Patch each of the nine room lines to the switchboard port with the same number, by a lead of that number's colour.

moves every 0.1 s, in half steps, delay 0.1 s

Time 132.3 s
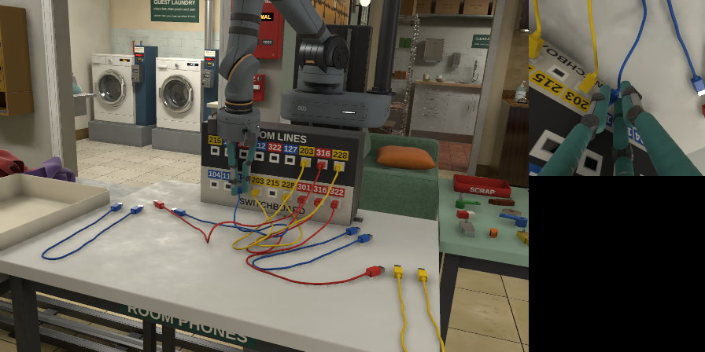C515 R486584525501599517454516413018e497454523

R513500532
R515500534
R516500537
R516500538
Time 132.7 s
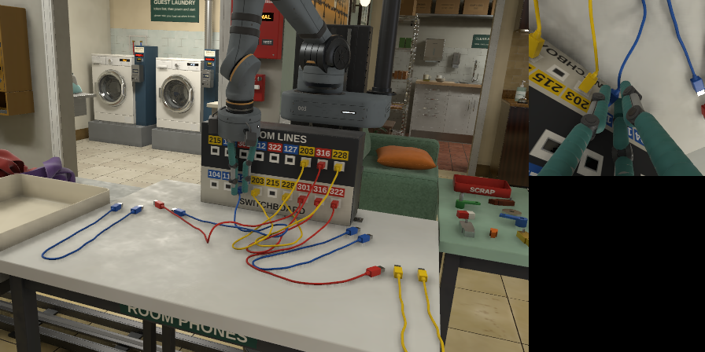C515 R486584525501599516454515412018e498454524

R501498506500500500500
hold
hold
R501498506
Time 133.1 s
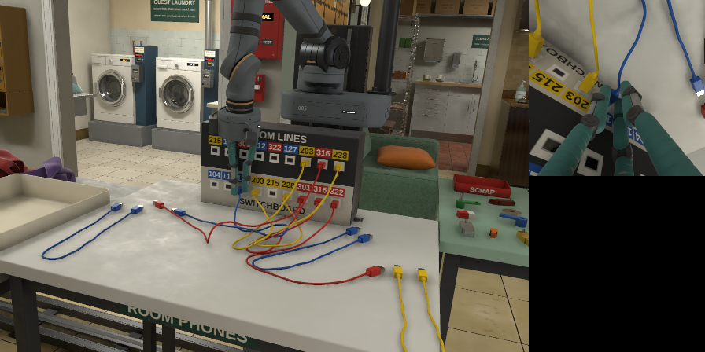C515 R486584525501599515455514412018e497454523

hold
hold
R498498500
R497498495
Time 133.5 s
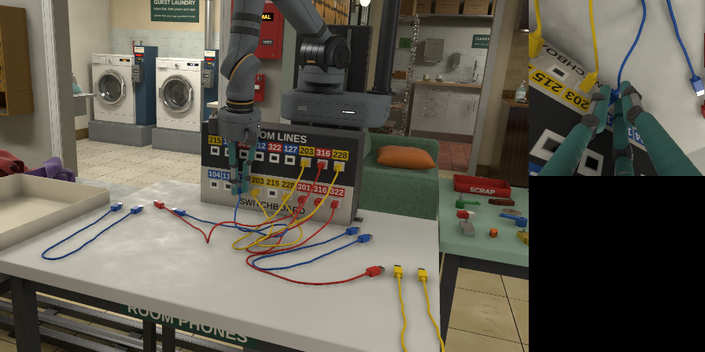C515 R486584525501599516454514412018e497454523

R497498493
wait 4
R500500500500500500500
hold
hold
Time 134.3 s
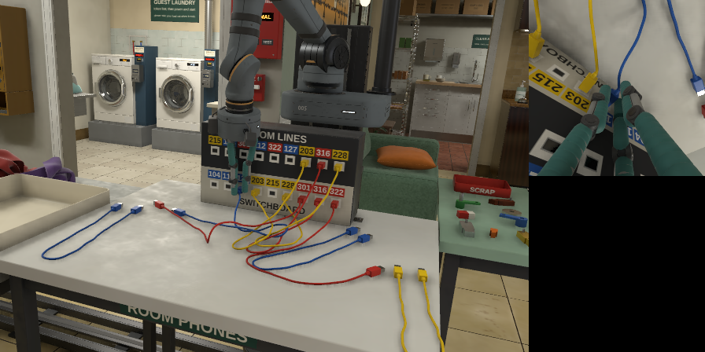C515 R486584525501599517454515412018e497454523

hold
R500500500500500500510
R500500500500500500508
hold
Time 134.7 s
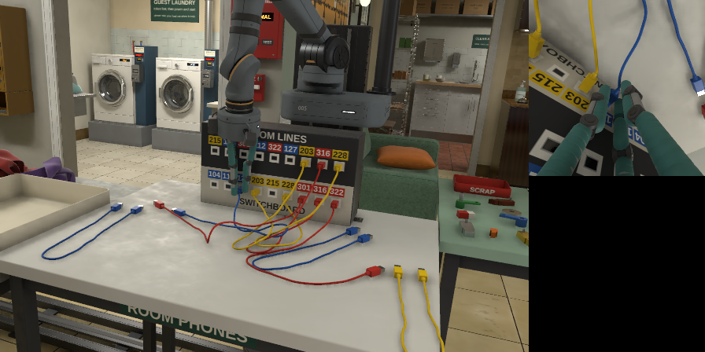C515 R486584525501599517454515412024e497454523

hold
hold
hold
R491482484498500502500
R480464471498498502504
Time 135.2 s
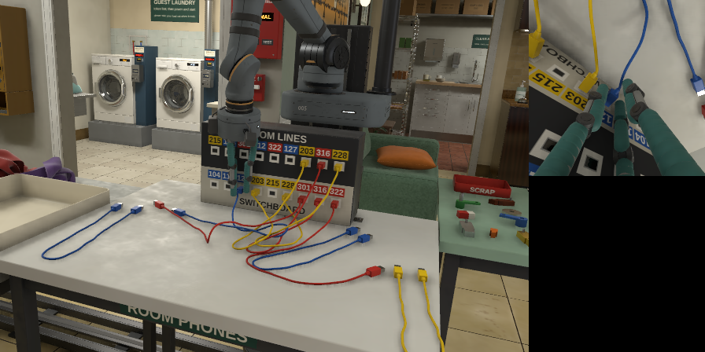C515 R486584525501599517454515412026e497454523

R456464476498488500500
R435476487498478498500
R429488496498472498500
R438498502498468500500
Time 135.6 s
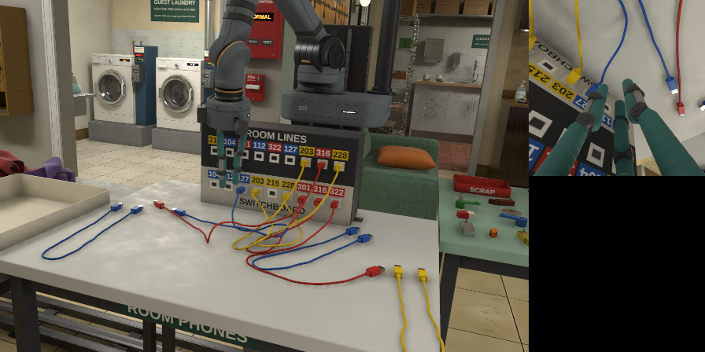C515 R477577520499599515462514408026e496450526

R448500505496466499500
R450500503496464499500
R448504505496464499500
R450508505496464499500
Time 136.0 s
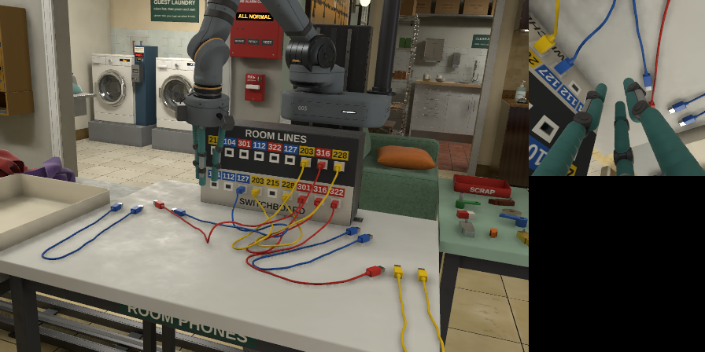C515 R463577521497599512491512401030e486452529

R452510503498466500500
R454512502498466500500
R450516503496466501500
R448520503496466499500
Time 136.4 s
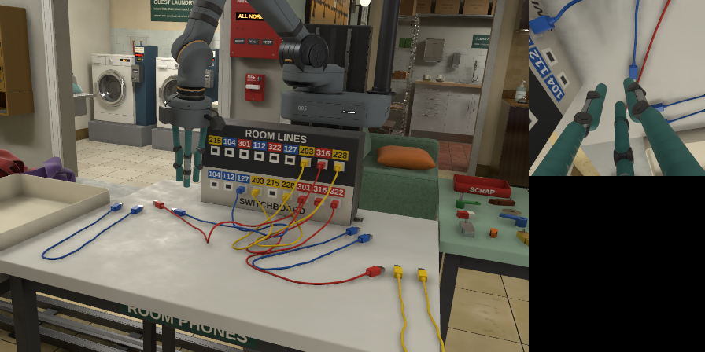C515 R452579522495599509517510402030e479455532

R446524502496468499500
R450528503498474500500
R461524501498484502500
R473516500
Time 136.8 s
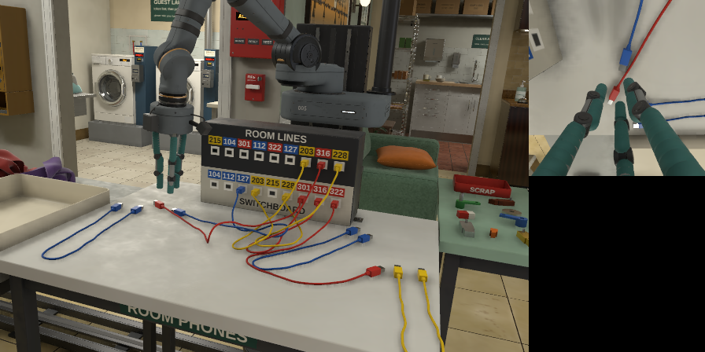C515 R441585523494600506538508408030e470460533

R486508499
R496502501500500500500
hold
hold
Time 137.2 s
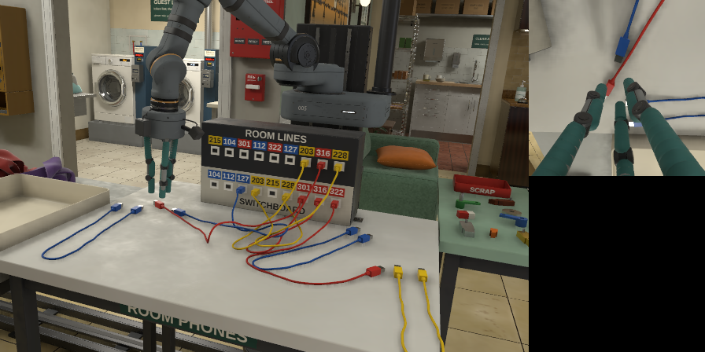C515 R438587523494600506539508408030e468461534

R500510502500502500500
R499520504500506500500
R499524506502508500500
R499524504502506500500
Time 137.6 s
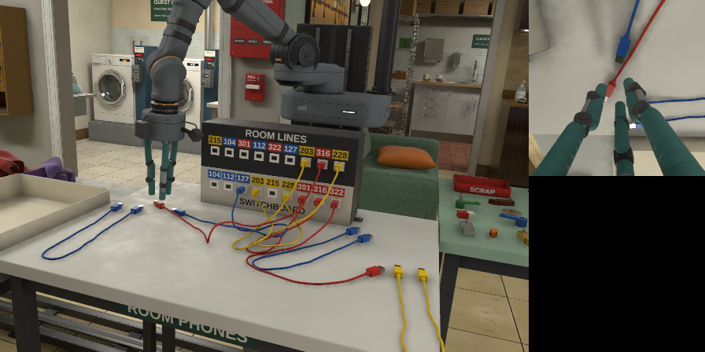C515 R438589523494600506537508407030e467464533

R500522502500504500500
R500520502
R500518502
R500514502
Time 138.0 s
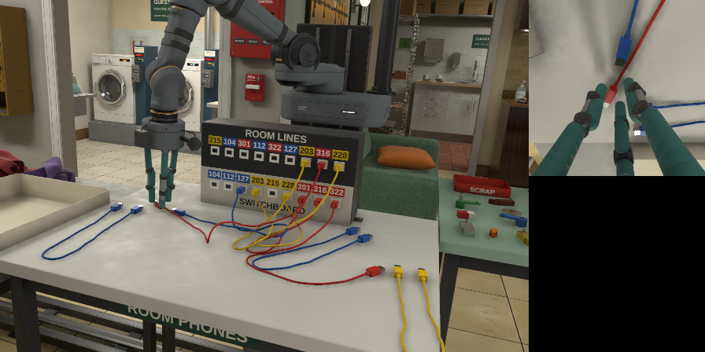C515 R438594524494600507534508406030e465468532

R500510500
R500508500
hold
hold
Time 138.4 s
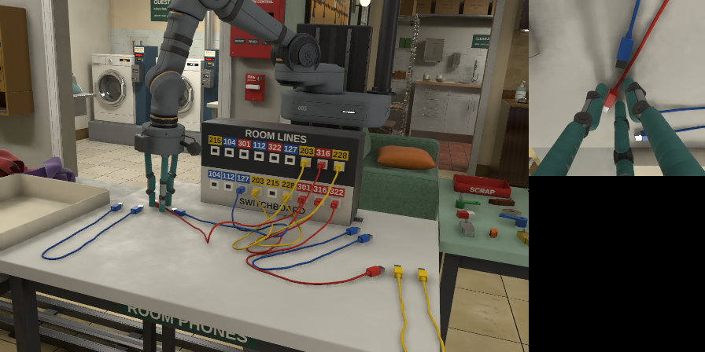C515 R438596524494600507534508406030e464469532

R500500500500500500479
hold
hold
hold
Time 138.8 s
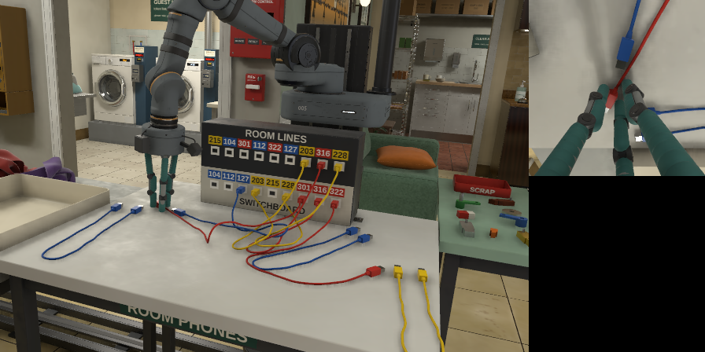C515 R438596524494600506534508406021e464469532

hold
hold
hold
hold
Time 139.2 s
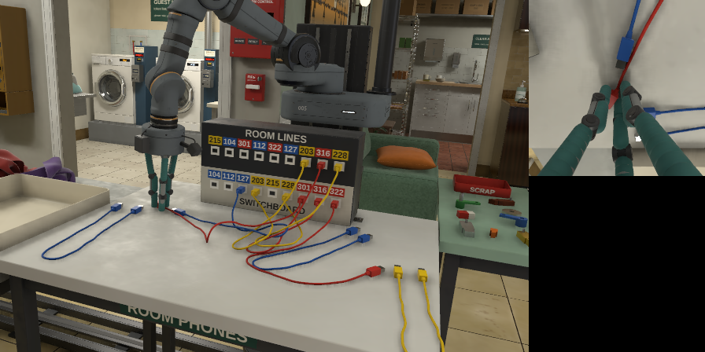C515 R438596524494600506534508406017e464469532

hold
hold
hold
hold
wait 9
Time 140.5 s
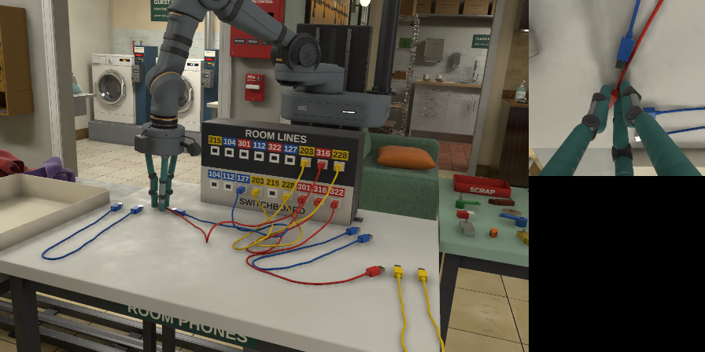C515 R438596524494600506534508406017e464469532

hold
hold
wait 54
R500494498
R500488498
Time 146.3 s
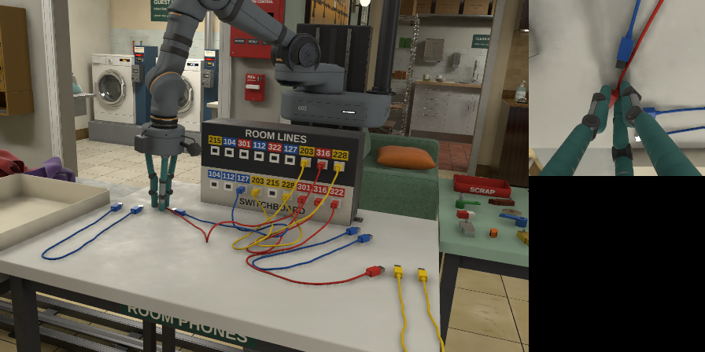C515 R438596524494600506534508406017e464469532

R502486498
R502488498500500502500
R499486494499502504500
R499484487498506510500
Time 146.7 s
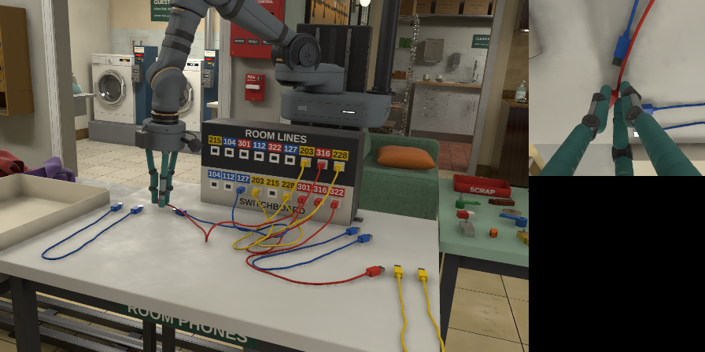C515 R438593523493600506534508406017e466467532

R500486484498514518500
R501488480496518528500
R499490477495520532500
R501490480495520532500e595520487
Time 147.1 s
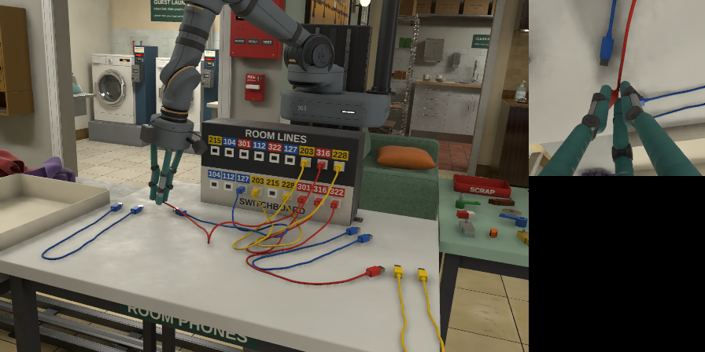C515 R438591520479598504523509403017e475465530

R498492483495520532500
R495494485495522532500
R497494487495522532500
R499492485494520534500
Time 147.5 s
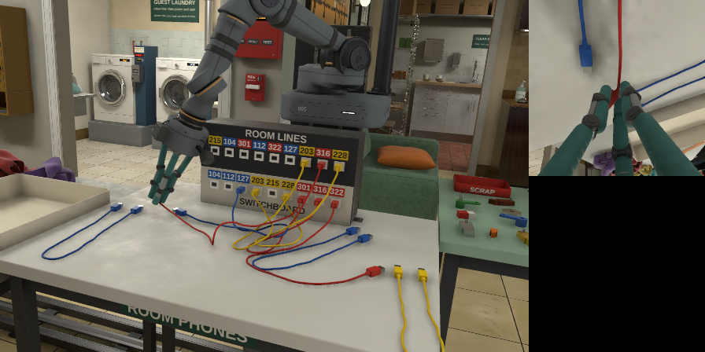C515 R438590516459591505505507400017e495472528

R497492487494522534500
R497492487494522534500
R498494483494522534500
R500494484494522534500
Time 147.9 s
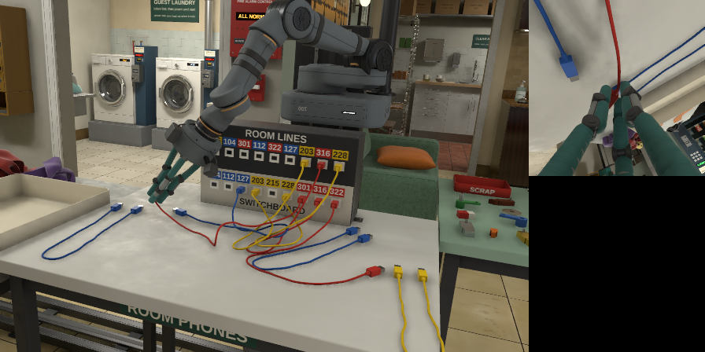C515 R438588512437577510486501401017e515486528

R500492484494520534500
R500494482493520531500
R501502478493520529500
R503510476496518528500
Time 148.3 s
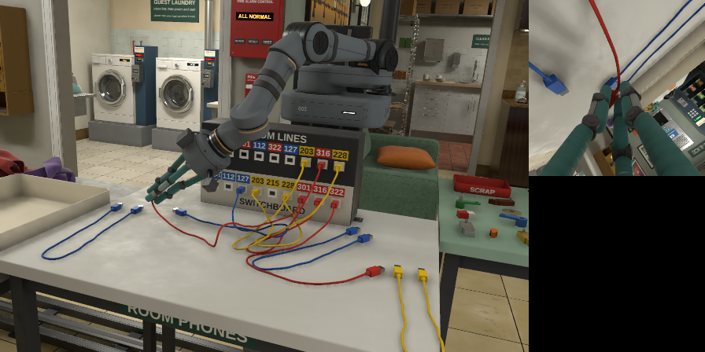C515 R438587508423562517472492404017e523499524

R502520484498510518500
R502528492498502508500
R500524500
R500516500
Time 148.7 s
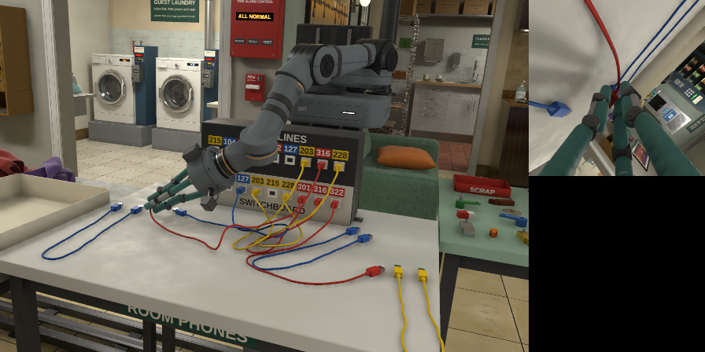C515 R438591506419555520468488406017e525507521

hold
R500502498500500500510
R500500500
hold
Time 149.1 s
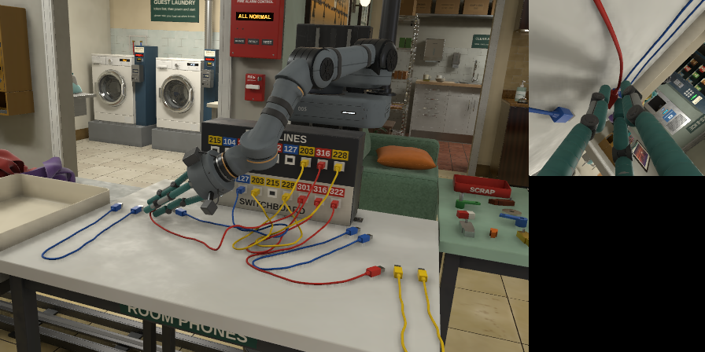C515 R438593505419555520468488406022e525509521

hold
R502500500
R513492497
R524482495500500498503
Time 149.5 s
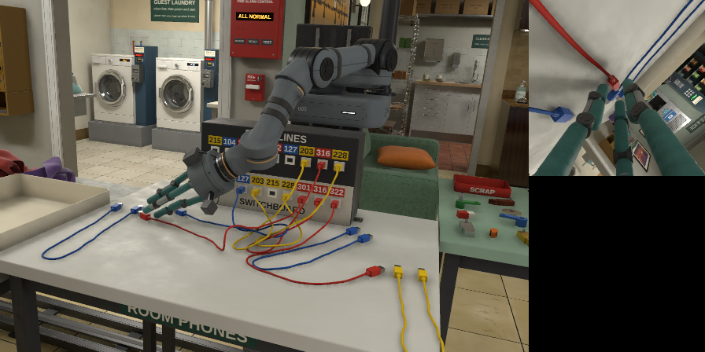C515 R439592505419555520468488406027e526509521

R526474494499502494500
R522474495497504485500
R511478496495506476500
R504482501495506468500
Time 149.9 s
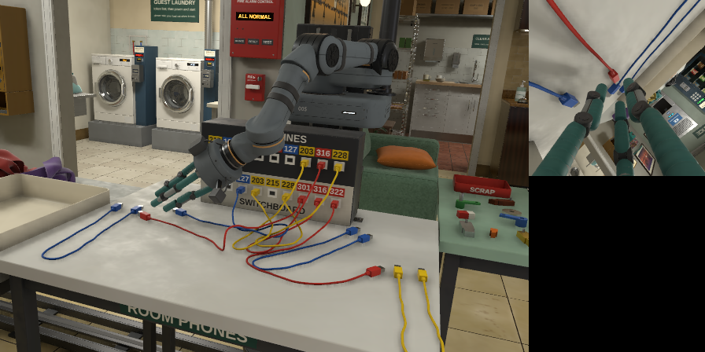C515 R444587504426564521465489407030e526498521

R500486500495506466500
R500488500493506466500
R496490499494506464500
R492492500494506464500
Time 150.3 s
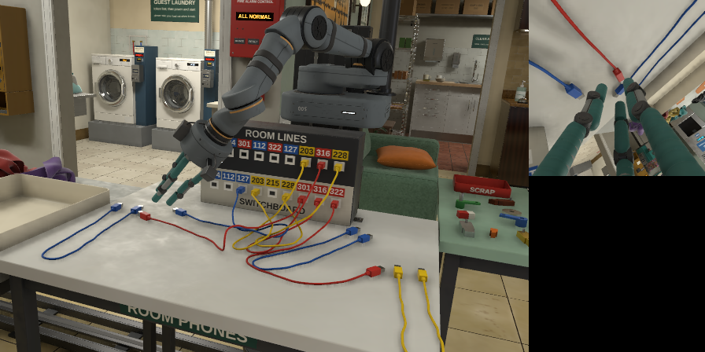C515 R444584504442579521459494409030e520488520

R489496502494506464500
R489500502493506466500
R487502503493506466500
R487502503494506464500
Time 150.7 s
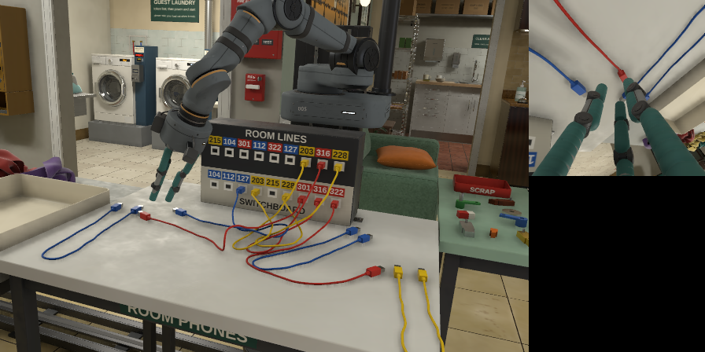C515 R442583505468593519454503411030e501477519

R485502501492506463500
R485504501491506465500
R483502502493506468500
R483502502495506470500
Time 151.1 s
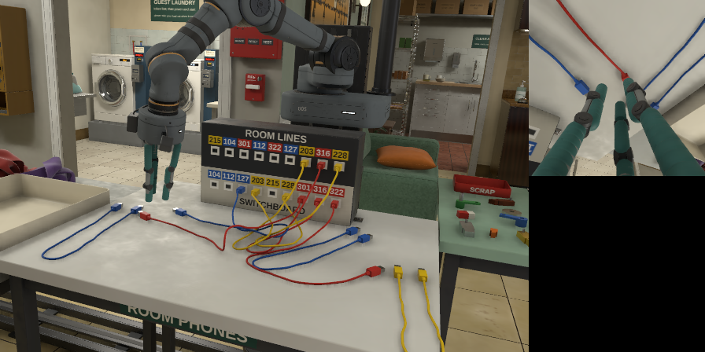C515 R438584505493598516451511413030e485478520

R487502501494504480500
hold
hold
hold
